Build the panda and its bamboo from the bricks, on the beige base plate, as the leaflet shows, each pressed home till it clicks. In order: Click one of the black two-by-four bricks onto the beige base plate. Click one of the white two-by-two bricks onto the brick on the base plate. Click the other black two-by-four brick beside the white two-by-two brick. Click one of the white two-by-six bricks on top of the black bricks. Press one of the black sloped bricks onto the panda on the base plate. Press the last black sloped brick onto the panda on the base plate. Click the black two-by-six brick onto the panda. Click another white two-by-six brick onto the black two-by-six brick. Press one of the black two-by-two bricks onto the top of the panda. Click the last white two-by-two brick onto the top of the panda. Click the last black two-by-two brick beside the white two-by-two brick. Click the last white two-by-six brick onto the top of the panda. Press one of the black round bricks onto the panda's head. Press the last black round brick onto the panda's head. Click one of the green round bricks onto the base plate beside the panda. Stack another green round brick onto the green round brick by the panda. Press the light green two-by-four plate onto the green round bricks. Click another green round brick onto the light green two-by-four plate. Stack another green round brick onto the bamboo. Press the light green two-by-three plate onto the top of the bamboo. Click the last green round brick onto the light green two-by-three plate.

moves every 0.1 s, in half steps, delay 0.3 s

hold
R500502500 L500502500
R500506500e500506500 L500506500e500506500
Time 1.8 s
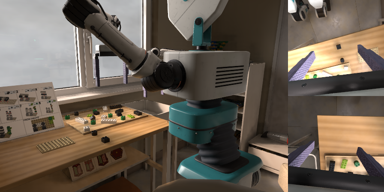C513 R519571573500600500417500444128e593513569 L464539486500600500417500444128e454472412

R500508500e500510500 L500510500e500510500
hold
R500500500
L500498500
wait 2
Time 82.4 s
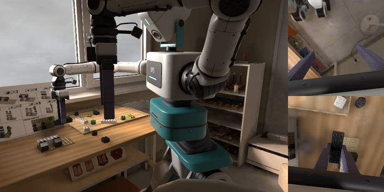C513 R391593507501600500565500424031e446524554 L474540387500600500523500403128e540473351

R482524452
R490530477
R497530492
R500518500
hold
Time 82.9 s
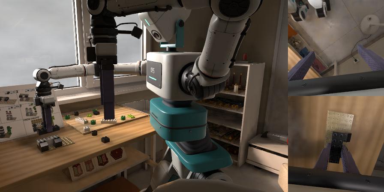C513 R384597488501600500567499426031e442526535 L474540387500600500523500403128e540473351

R500500500
hold
hold
R500504500
R502508500
R502512500
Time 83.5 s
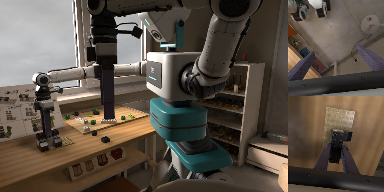C513 R384600488501600499567499425031e442528535 L474540387500600500523500403128e540473351

R500514502
R498518502
R500526500
R500534500502500500500
R500542500
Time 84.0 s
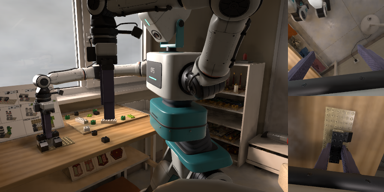C513 R384602488500600499567499425031e442529535 L474540387500600500523500403128e540473351

R500544502
hold
hold
R500518502
R500504502500500498513
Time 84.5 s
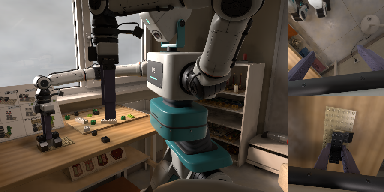C513 R384604488500600500567500425031e442530534 L475540387500600500523500403128e540473351

R500500500
hold
hold
R500500500500500500500
hold
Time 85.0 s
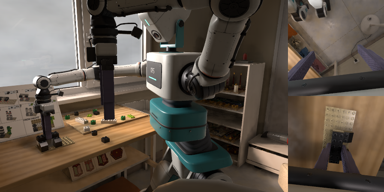C513 R384604488500600500567500425043e442530535 L474540387500600500523500403128e540473351

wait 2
R500480502
R503462506500502500500e500476510
R505454521500508500500e505470530
R509458543500516500500
R512468561500524500500
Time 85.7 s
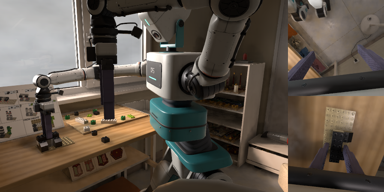C513 R384600488500600500566500425044e442527536 L474540387500600500523500403128e540473351

R513480569500530498500
R514490573500534498500
R515496572500536500500
R516500574500536500500
R514502575500536498500e525496557
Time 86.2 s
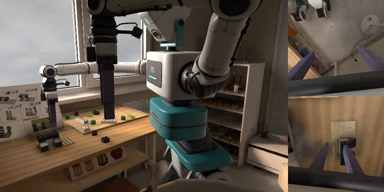C513 R387592504500600500547500412044e445524552 L474540387500600500523500403128e540473351

R514504573500534498500e524496551
R514506573500534500500e526500549
R515506572502534500500e530502548
R516508574500536498500e529502544
R515510572500536498500
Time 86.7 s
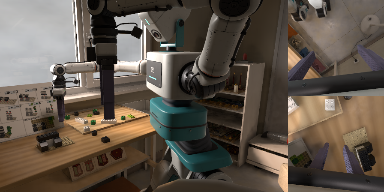C513 R391593524500600499515500401044e453524568 L474540387500600500523500403128e540473351

R515510572500534500500
R514510573500534500500
R514510573500534500500
R514512573502534500500
R515514572502536500500
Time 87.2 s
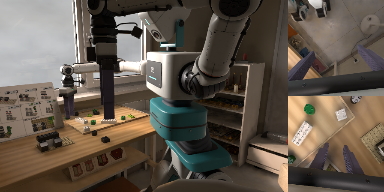C513 R395595544500600499482499402044e462524579 L474540387500600500523500403128e540473351

R513518571500536500500
R513520571500534500500
R514526565500532498500
R511528557500530500500
R506530536500520500500
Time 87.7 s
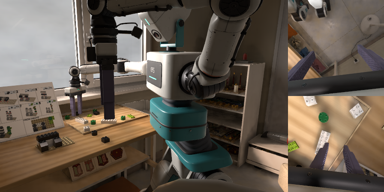C513 R399599564500600500450500413044e470526587 L474540387500600500523500403128e540473351

R502526516
hold
R502504500
R500500500
hold
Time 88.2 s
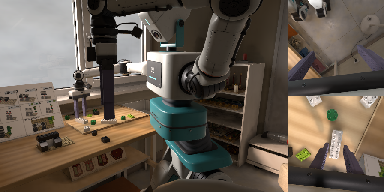C513 R401606572500600499438500422044e473528589 L474540387500600500523500403128e540473351

R500502500
R502512500
R502522500e500498500
R500528500
R498528498
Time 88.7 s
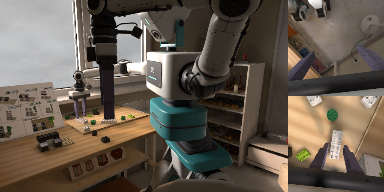C513 R401607572500600500438500421044e473528589 L474540387500600500523500403128e540473351

R502520500
hold
hold
R498498500502500500460
R498500500502500500460
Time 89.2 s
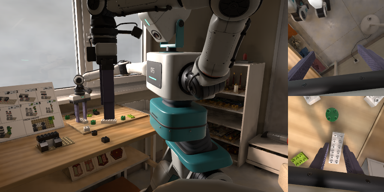C513 R401613572500600500438500421044e473529589 L474540387500600500523500403128e540473351

R500500500500500500460
hold
R500500500500500500467
hold
hold
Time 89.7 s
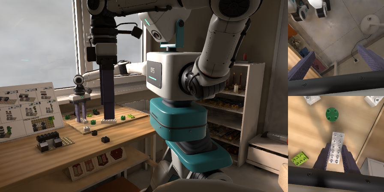C513 R401613572500600500438500421031e472528589 L474540387500600500523500403128e540473351

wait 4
R500482498
R499464492500498500500
R494456473500488500500
R490460451500478500500
R488466435500470500500
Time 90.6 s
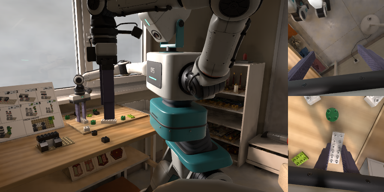C513 R401610572500600500438500421031e473528589 L474540387500600500523500403128e540473351

R487472429500466500500
R485476428500464500500
R486478427500464500500
R486478425500464500500e464486467
R484480426500464500500
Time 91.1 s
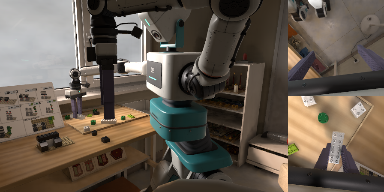C513 R398600557500600500459500409031e466526584 L474540387500600500523500403128e540473351

R484482426498464500500
R486484425498464498500
R484482426500464500500
R484484426500464500500
R484486426500464500500
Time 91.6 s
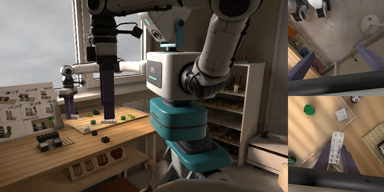C513 R394595536500600500493500400031e457524574 L474540387500600500523500403128e540473351

R486486425500464500500
R486486425500464502500
R484488426498464502500
R484490426498466500500e474490437
R484492424500466500500
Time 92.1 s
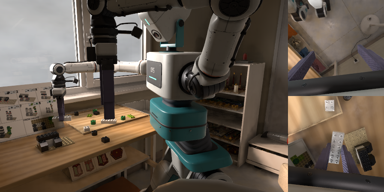C513 R390591516501600500527500404031e449523560 L474540387500600500523500403128e540473351

R484494424500464502500
R486500427500466502500
R489514441500474502500
R491526459500482502500
R495532479
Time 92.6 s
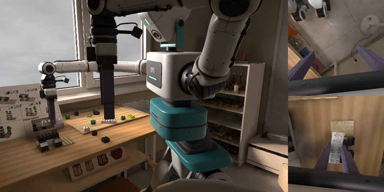C513 R386589495500600500557500418031e443522542 L474540387500600500523500403128e540473351

R497530494498498500500
R498518500
hold
hold
hold
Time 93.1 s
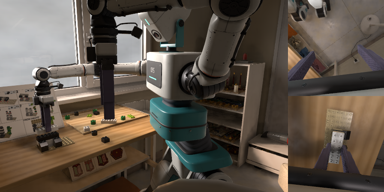C513 R384595488500600500566500425031e442526536 L474540387500600500523500403128e540473351

hold
R500500502
R502498502
hold
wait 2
R500506500
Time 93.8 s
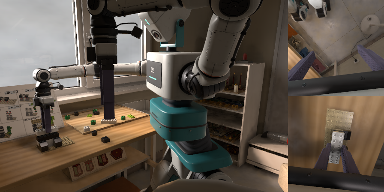C513 R384595488500600500566500425031e442526537 L474540387500600500523500403128e540473351

R502510500502498500500
R502512500
R500512500
R500518500
R500524500
R500536500
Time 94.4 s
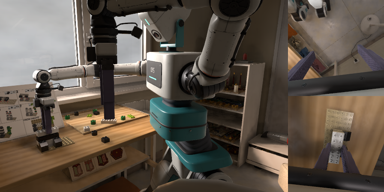C513 R384597488500600500567500426031e442527536 L474540387500600500523500403128e540473351

R500544500
R500546502
hold
hold
R500522502e500502500
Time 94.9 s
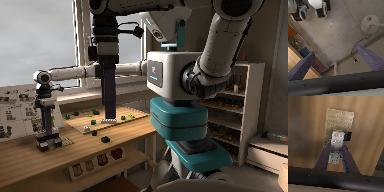C513 R384598488499600500567501425031e442527536 L475540387500600500523500403128e540473351

R500504502e501490504
R500496502
R500490500
hold
R500496500
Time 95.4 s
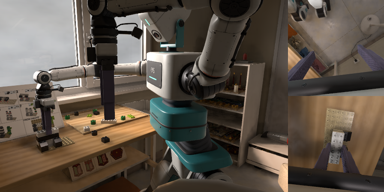C513 R384598488500600500567500426031e442526536 L474540387500600500523500403128e540474351

hold
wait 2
R498504500
R498508500
R500512500
R500518500
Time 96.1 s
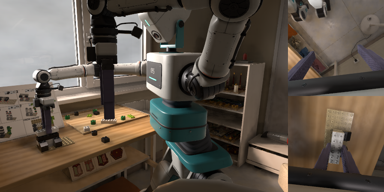C513 R384597488500600500567500426031e442526536 L474540387500600500523500403128e540474351

R500526500
R500536500500500498500
R502546500
R502548500
hold
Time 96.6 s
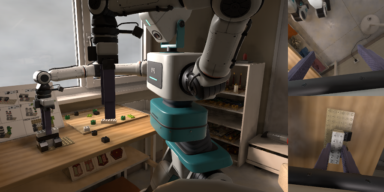C513 R384598488500600500567500426031e442527536 L475540387500600500523500403128e540473351

hold
R502526500
R502506500
R502496500
R502492500
R500492500
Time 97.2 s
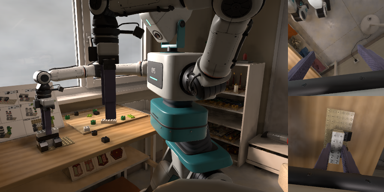C513 R384598488499600500567500426031e442527536 L474540387500600500523500403128e540474351

R500496500
hold
hold
hold
R500504498
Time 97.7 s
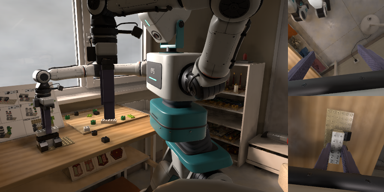C513 R384597488500600500567500426031e442526536 L474540387500600500523500403128e540474351

R500508498
R500512498
R500518500
R500524500
R500534500
R500544500
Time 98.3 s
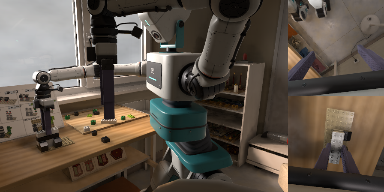C513 R384598488500600500567500426031e442527536 L474540387500600500523500403128e540473351

hold
R500544502
hold
hold
R500520500
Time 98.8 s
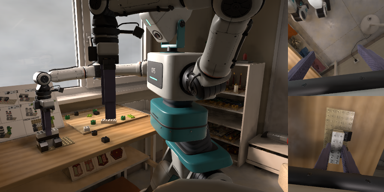C513 R384599488499600500567500426031e442528535 L475540387500600500523500403128e540473351

R500504500502500498513
R500500500e502488500
Re500492500
R500500502500500500500
hold
R500500500
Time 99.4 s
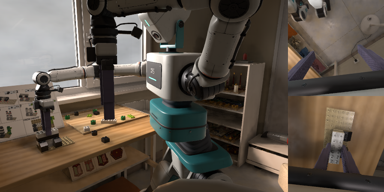C513 R384599488500600500567500426031e442526535 L474540387500600500523500403128e540473351

hold
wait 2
R500480500
R501460504
R506444525
R514440550
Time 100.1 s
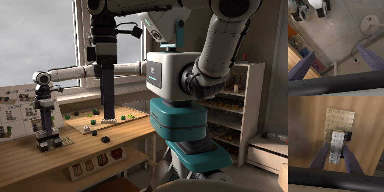C513 R384599488500600500567500425044e442526536 L474540387500600500523500403128e540473351

R520452576500498500500
R525470591500496498500
R526484601500496498500
R526492603500496498493
R526500603e543496582
